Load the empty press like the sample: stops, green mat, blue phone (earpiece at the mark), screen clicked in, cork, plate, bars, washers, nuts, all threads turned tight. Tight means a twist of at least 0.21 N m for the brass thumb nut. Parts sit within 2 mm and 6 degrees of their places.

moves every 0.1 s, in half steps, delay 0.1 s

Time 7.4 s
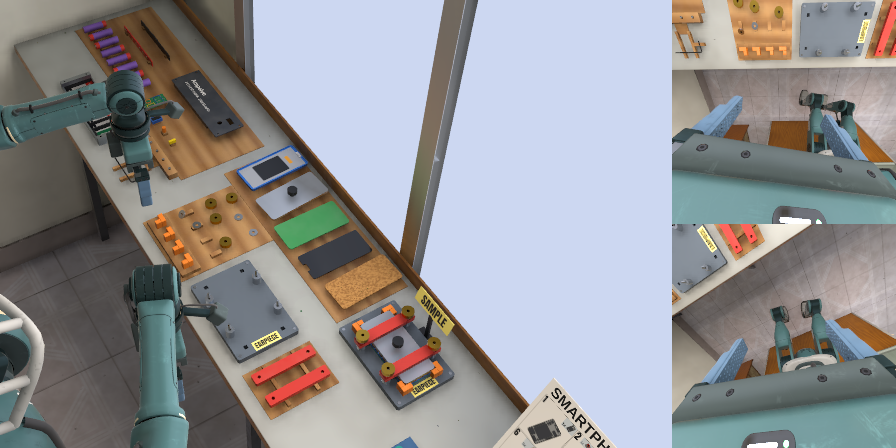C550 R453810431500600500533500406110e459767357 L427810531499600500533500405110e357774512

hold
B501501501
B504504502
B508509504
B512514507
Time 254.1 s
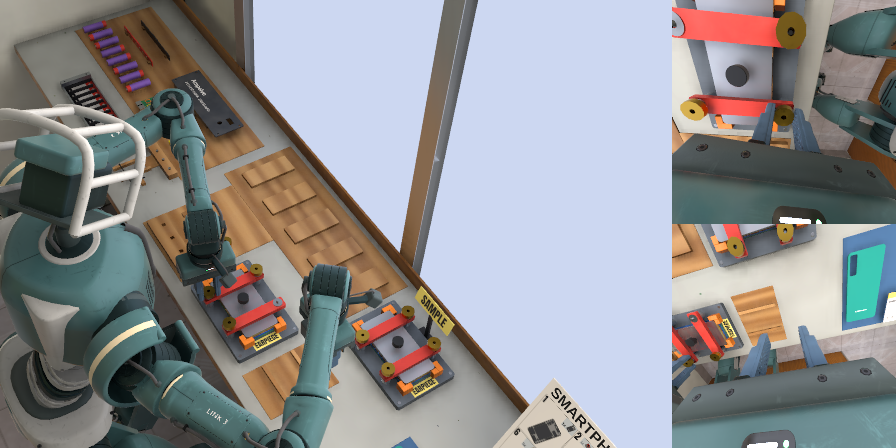C550 R515847461500600500555500416040e500805389 L456878515499600500405499470025e435817587

L498502503500618500500
L498502503500618500500
L499502502500618500500
L499502502500616500500e500496500
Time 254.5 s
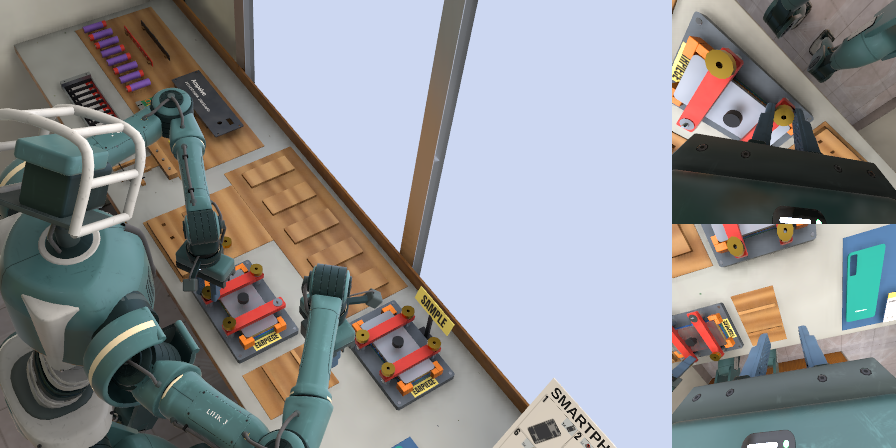C550 R515847461500600500555500416040e500805389 L456878515499600500416499554025e435817587

Re502506501 L501502503500616500500
L501502503500618500500
L501502503500616500500
L501502503500616500500
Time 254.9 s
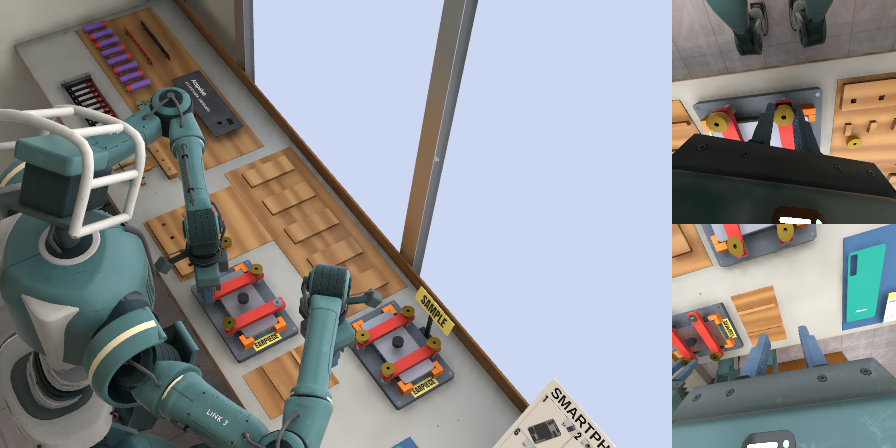C550 R515848461500600500555500416040e501806389 L456878515499600500490500599025e435817587

L502502501499616502500e500494500
L502502501499616502500
L500502500498608499510
L500502500498568499509
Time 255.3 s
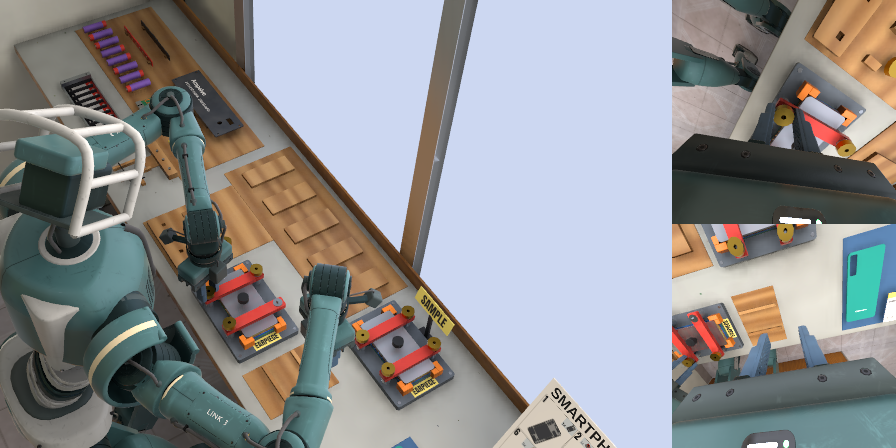C550 R515847461500600500555500416040e501806389 L456878515499600500571501571025e435816587

L500500500500518500500
L500498500500458500500
L501500498500410500500
L500500500500390500500e500498500
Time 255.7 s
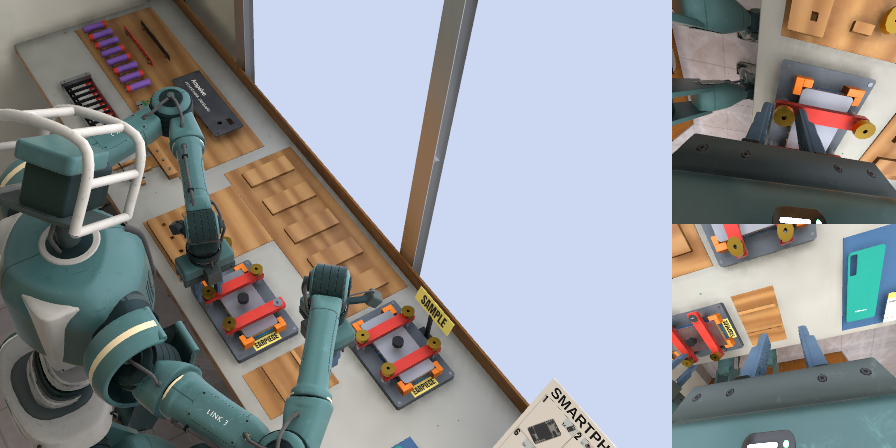C550 R515847461500600500555500416040e501806389 L456878515499600500581501559034e435817587

L500500500500386500500
L500500500500386500500
L500500500500386500500
L501500498502386501500e503494495
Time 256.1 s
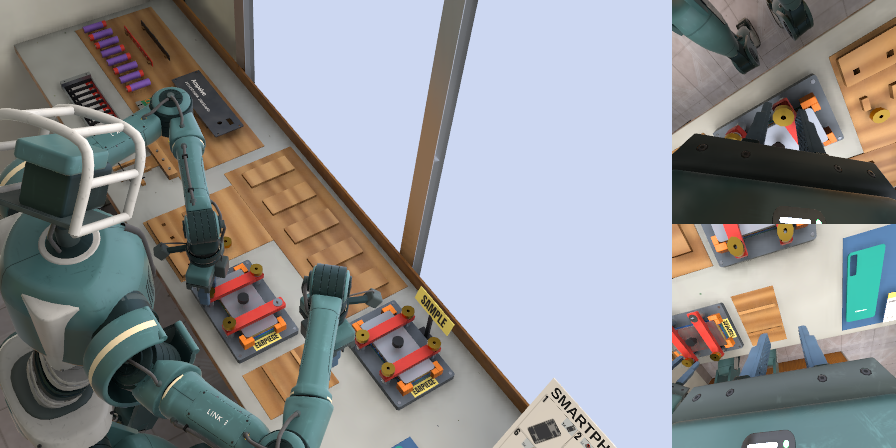C550 R515847461500600500555500416040e501805389 L456878515499600500509500600034e435817587

L501500498502386501500
L500498500500386500500
L500498500501386498500
L500502500500386500500
